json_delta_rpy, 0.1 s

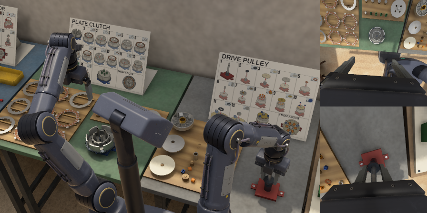R 389 -328 76, 0 0 -100, -20 -98 0, 38. L 323 391 357, 0 0 -100, 0 -100 0, 110. Base. Camera -654 -397 1432, 65 30 -70, 37 -93 -6

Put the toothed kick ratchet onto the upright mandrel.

{"right": {"position": {"x": 0.5, "y": 0.2, "z": -4.4}, "grip": 0.00}}
